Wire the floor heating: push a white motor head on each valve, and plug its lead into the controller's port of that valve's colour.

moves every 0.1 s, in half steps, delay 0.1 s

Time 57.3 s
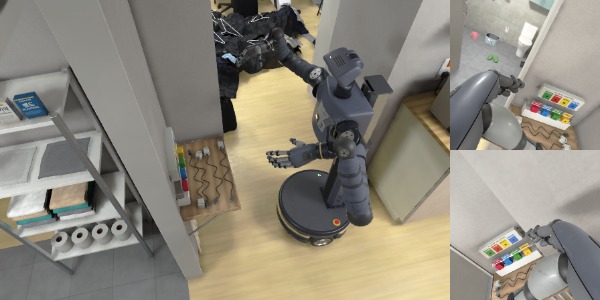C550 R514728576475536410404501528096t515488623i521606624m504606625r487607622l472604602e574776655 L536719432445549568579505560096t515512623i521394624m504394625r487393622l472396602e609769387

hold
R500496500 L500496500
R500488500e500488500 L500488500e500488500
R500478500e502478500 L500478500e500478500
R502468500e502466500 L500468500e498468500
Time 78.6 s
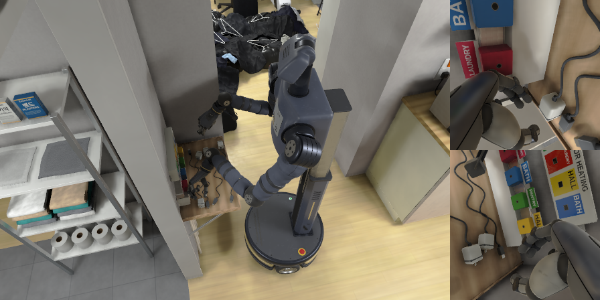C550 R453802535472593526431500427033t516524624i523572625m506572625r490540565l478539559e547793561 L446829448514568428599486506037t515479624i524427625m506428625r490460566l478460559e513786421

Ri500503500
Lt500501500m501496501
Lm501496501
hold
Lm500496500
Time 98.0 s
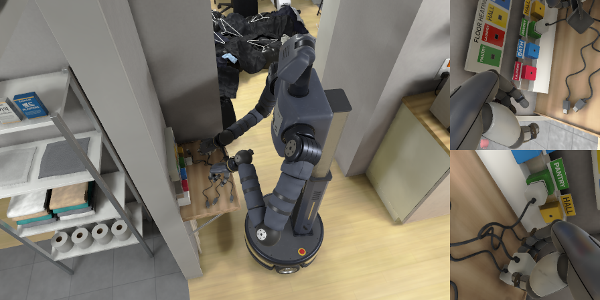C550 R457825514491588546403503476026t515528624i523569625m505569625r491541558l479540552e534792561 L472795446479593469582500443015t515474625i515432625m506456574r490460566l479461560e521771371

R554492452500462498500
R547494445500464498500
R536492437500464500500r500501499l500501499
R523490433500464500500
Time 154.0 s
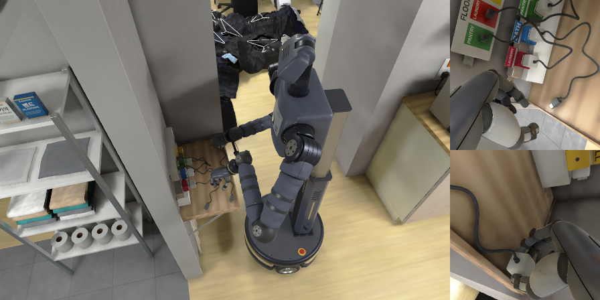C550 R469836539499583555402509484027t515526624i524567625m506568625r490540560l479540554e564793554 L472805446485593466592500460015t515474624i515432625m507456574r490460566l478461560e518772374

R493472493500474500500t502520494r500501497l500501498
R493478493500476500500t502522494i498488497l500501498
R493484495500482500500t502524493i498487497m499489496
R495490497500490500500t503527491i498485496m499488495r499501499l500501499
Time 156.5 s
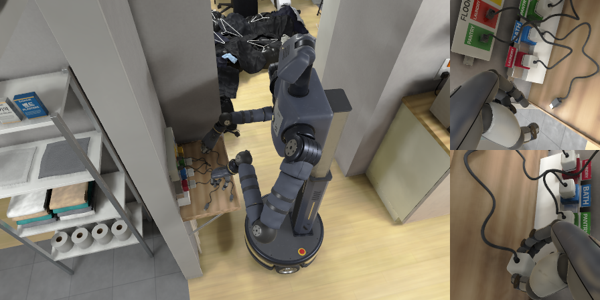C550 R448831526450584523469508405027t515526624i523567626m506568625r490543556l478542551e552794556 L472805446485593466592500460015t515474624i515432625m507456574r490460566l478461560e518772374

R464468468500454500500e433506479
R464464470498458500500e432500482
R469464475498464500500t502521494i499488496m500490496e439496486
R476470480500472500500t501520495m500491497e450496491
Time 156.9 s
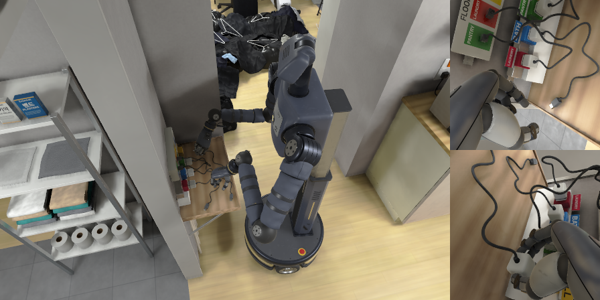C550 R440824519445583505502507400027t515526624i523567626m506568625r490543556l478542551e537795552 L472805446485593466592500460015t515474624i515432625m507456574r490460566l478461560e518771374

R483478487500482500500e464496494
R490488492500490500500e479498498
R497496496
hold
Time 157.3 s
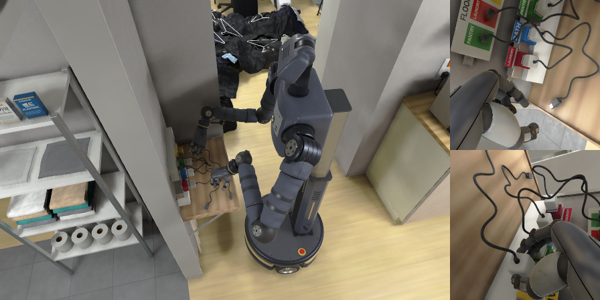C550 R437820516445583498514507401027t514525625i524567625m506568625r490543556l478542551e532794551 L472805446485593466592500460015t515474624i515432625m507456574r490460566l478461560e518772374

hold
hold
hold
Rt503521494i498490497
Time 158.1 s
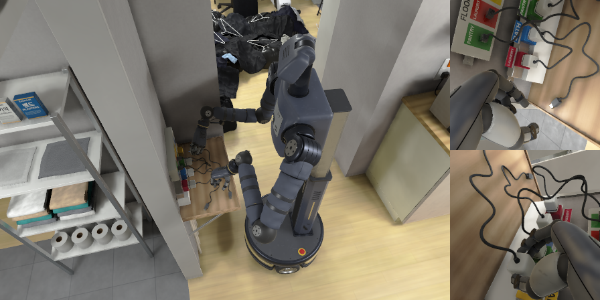C550 R436820516445583498514508401027t515526624i523567625m506568625r490543556l478542551e531794551 L472805446485593466592500460015t515474624i515432625m507456574r490460566l478461560e518772374

R477508508502502500500
R479506508
R485504505
R490500504
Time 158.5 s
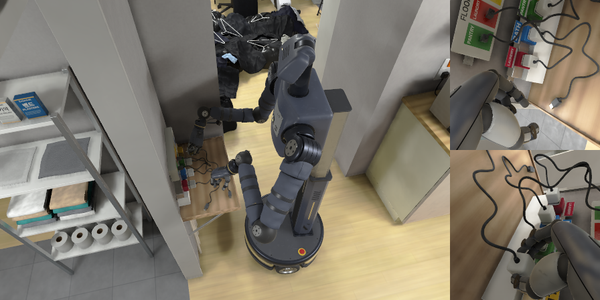C550 R432821518445584500513508401027t515526624i523567625m506568625r490543556l478542551e527793551 L472805446485593466592500460015t515474624i515432625m507456574r490460566l478461560e518772374

hold
hold
hold
hold
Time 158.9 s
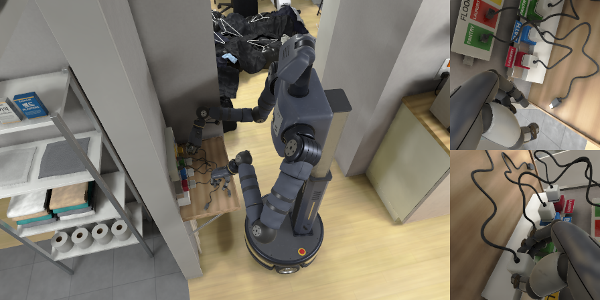C550 R431821518445584500513508401027t515526624i523567625m506568625r490543556l478542551e527793551 L472805446485593466592500460015t515474624i515432625m507456574r490460566l478461560e518772374

hold
R498500498504500497500
R496500499503498495500
R496500499503498495500
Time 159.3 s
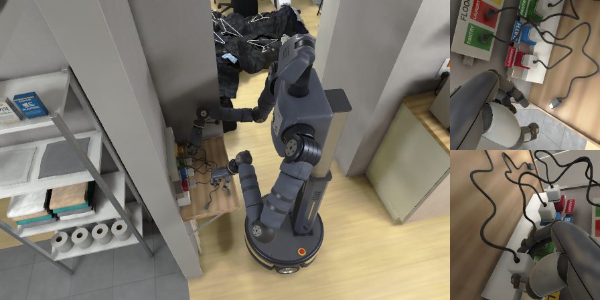C550 R431821518446584501514510401027t515526624i523567625m506568625r490543556l478542551e525792551 L472805446485593466592500460015t515474624i515432625m507456574r490460566l478461560e518772374

hold
R496500499502498498500
R494500499
R494500499
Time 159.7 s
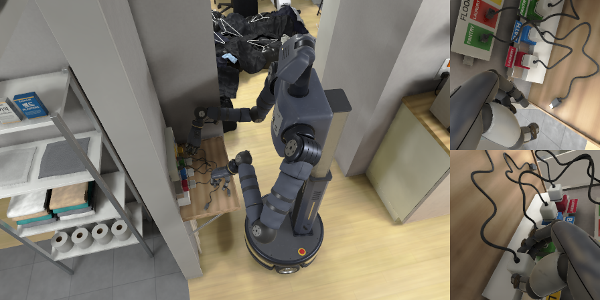C550 R430822518448585501515511402027t515526624i523567625m506568625r490543556l478542551e523792551 L472805446485593466592500460015t515474624i515432625m507456574r490460566l478461560e518772374

R494500499t501520494
R493498497
R493498497500498500500
R489498498504494501500t501521493i499488497m500490496
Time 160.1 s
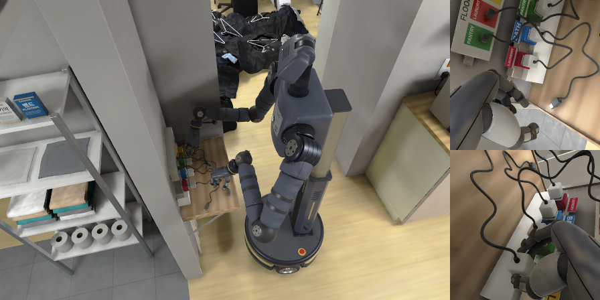C550 R429822517448586501516511402027t516526624i523568625m506568625r490543556l478542551e522791551 L472805446485593466592500460015t515474624i515432625m507456574r490460566l478461560e518772374

R486498498506490501500t501524492i499487496m500489495
R484500499508488501500t500526491i499485496m500488495
R480500500508486501500t499528490i498484495
R479498498508486501500
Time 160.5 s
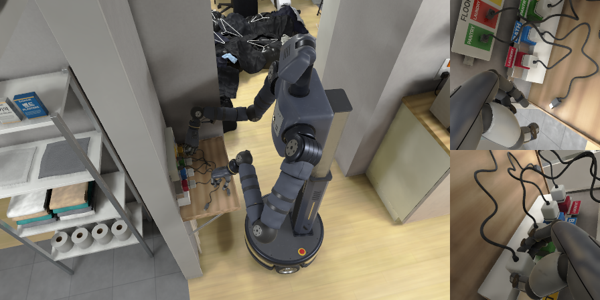C550 R427822517448586502523516404026t518526624i524568625m507567624r490543556l478542551e517789552 L472804446485593466592500460015t515474624i515432625m507456574r490460566l478461560e518772374

R477498498507488503500
R473498497507488503500
R471498495506488501500t498527491m498488496
R469498495509488503500
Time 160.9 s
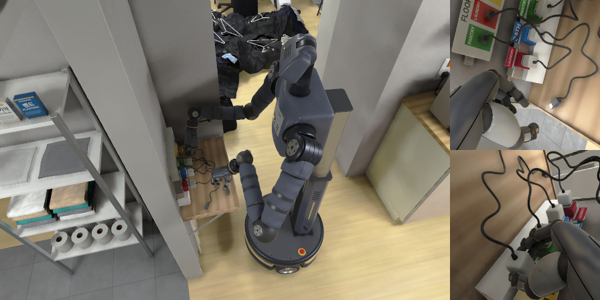C550 R425821517448586501532521408026t521527624i524569626m507567624r490543556l478542551e513787553 L473804446485593465592500460015t515474624i515432625m507456574r490460566l478461560e518772374

R469500497509488503500
hold
hold
hold
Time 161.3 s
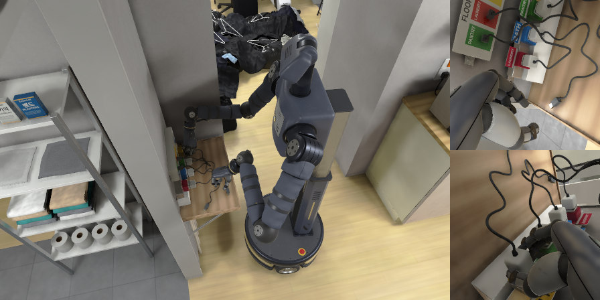C550 R425821517449586502539525411025t525529623i524571626m506567624r490543556l478542551e510786553 L473804446485593465592500460015t515474624i515432625m507456574r490460566l478461560e518772374

hold
R482502499498504502500
R490502500496508503500
R496500501496508501500e513508492
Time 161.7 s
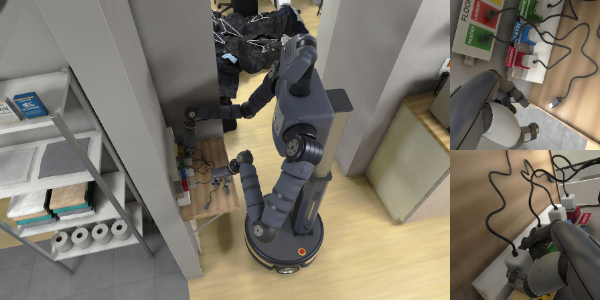C550 R425821517449586502536524410025t524529624i524571626m506567625r490543556l478542551e511786553 L473804446485593465592500460015t515474624i515432625m507456574r490460566l478461560e518772374

R500500500496508501500
R502500500496506501500t496525491
R502500500498504500500
Rt498526490i499483495
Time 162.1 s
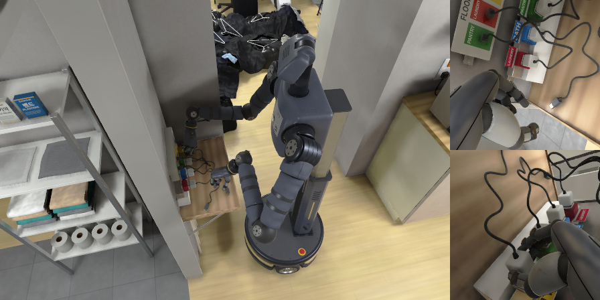C550 R426821517449586502532521408025t522528624i523570626m506567625r490543556l478542551e514788552 L472805446485593466592500460015t515474624i515432625m507456574r490460566l478461560e518772374

hold
Rt498519494i499487497m500491497
Rt499521493i498486496
Rt499517495i499488497m500492497
Rt500506498i500496499m500497499 L503506506498496500500t500496499i501505499m500500499r500500499l501500499
Rt500499500i501501500m500501500 L505514515496492501500t500501500i500500501m499500500r500499500l501500500
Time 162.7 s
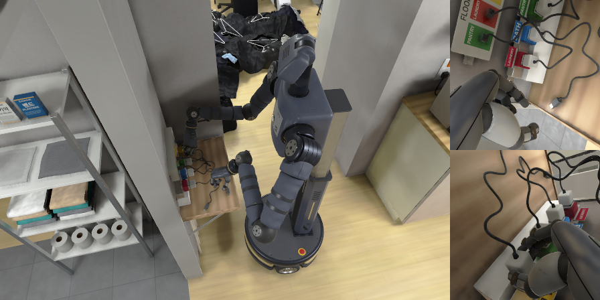C550 R426821517449586502532521408026t522527624i524570626m506567625r490543556l478542551e514788552 L472805446485593465592500460015t515474624i515432625m507456574r490460566l478461560e518772375

Rt500498500i500502500m500502500 L509526529492486501500t500495499i501505499m500500499r500500499l500500499
R502498502t500497500i500503500m500503500 L513538540486478502500t500490498i501509497m500500497r500500497l500500497
R507492503t500497500i500504500m500504500 L517548548482472503500t500501501i500499500m500500501r500500501l500501500
R513484504500502500500t497494500i500505500m500505500r500500503l501498502 L519554551483472505500i499495501r500500501l500500501
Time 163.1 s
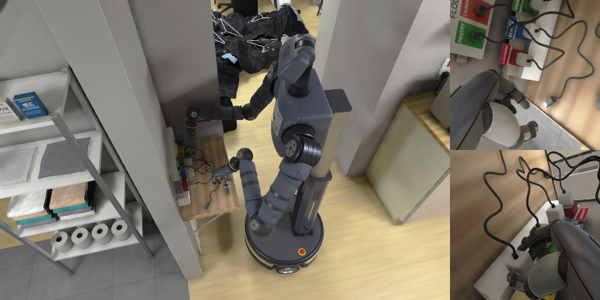C550 R426821517449586502532522408032t522524624i524573626m506570625r490543556l478542551e514788553 L474812452490589457596498473005t515467623i516439623m506456572r490460564l479461558e516781391

R524474508498508498500t495495500i500502500m500504500r500499504l500499503 L517556550483472505500m500500502
R535466512496516499500t495496500m500503500r500498507l501498506 L516558544483470505500m500500501
R543464515494526499500t496498500r499499504l500499504 L513558538482472503500e536536591
R548468518493534497500r499501503 L509556529484476503500e549532583
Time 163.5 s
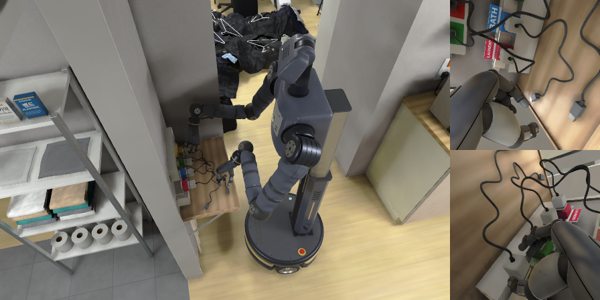C550 R432814519450586505524519405041t517519624i524576626m506575625r490541562l479540555e521790554 L478824462498582443600500496014t515474625i515433625m506456574r490460566l478461559e520789412

R548472520493536497500r500500502l500500502 L507544517490482502500e534518555
R549476522491536497500r500500502 L503526508494488503500e515508530
R551480522491536497500 L500512502
R551484524493538497500r500499501l500500501 L500504500
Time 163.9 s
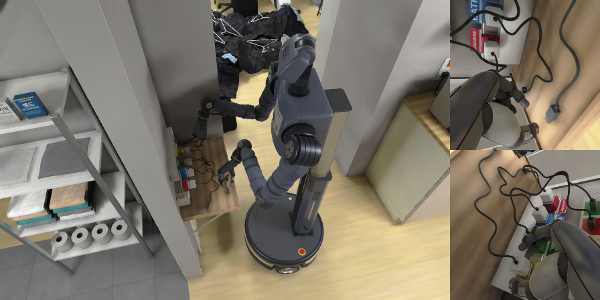C550 R443809525454588513497513401042t516518624i524576626m506575625r490541564l478540558e535794553 L480832465505578437600501509014t515474625i515432625m506456575r490460566l478461559e525792421

R552486527493538497500t499500500r500499501e564506507
R552488527491536497500e565502513
R552492527491536497500r500500501l501500501
R552494527493538497500r500500501e567498500
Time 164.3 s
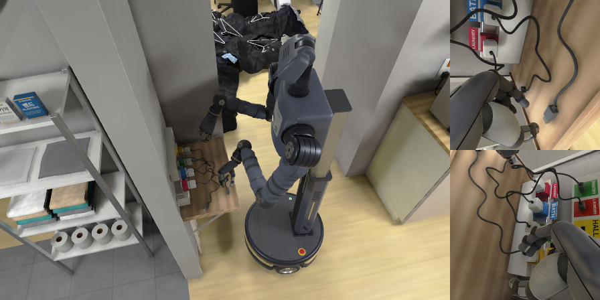C550 R455806531460590519469507405042t515518624i524576626m506575625r490540565l478539559e549795554 L480832465504578437600501508014t515474625i515432625m506456575r490460566l478461559e525792420

R550494528493538497500e569492510
R550496528493536497500e569490500
R550498530493534497500e566488496
R545498527493532497500e562486503
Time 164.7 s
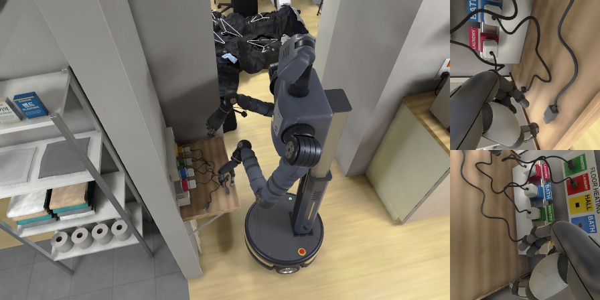C550 R466805537469592524444503417042t515518624i524576626m506575625r490540566l479539560e565793554 L480832465504578438600501508014t515474625i515432625m506456575r490460566l478461559e525792420

R534500518496524499500e547490500
R521500513498516500500
R509500506
R502500502500502498500
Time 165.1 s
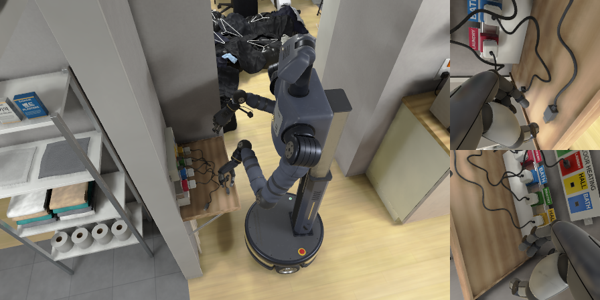C550 R473804541473593526431500428042t515518624i524576626m506575625r490540566l479539560e572791554 L480832465504578438600501508014t515474625i515432625m506456575r490460566l478461559e525792420

hold
R500500500500500500500
hold
L500502500
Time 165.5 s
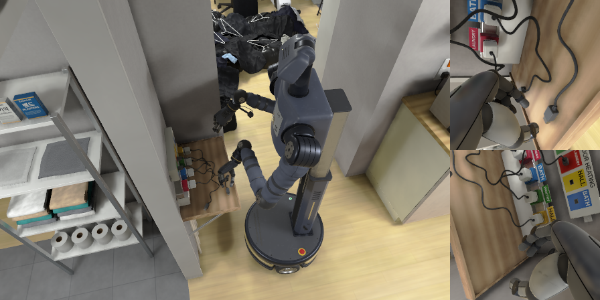C550 R473805541474593526431500428042t515518624i524576626m506575625r490540566l479539560e572791554 L480832465504578438600501508014t515474625i515432625m506456575r490460566l478461559e525792420

L500510500
L500518500
L500528498
L500534498502502500500
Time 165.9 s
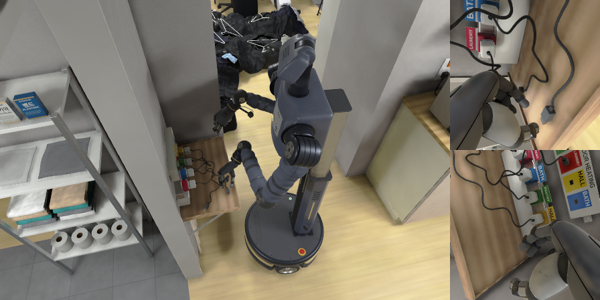C550 R473805541474593526431500428042t515518624i524576626m506575625r490540566l479539560e572791554 L480835465504578437600501508014t515474625i515432625m506456575r490460566l478461559e526792421

L502532500
L502528500
L500518500
L500510500
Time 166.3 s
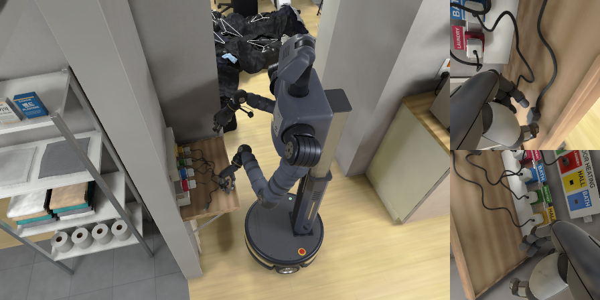C550 R473804541474593526431500428042t515518624i524576626m506575625r490540566l479539560e572791554 L480842465504578438600501508014t515474625i515432625m506456575r490460566l478461559e528793421

L500506500
Lt501500500
hold
hold
Lt501494500i500504500
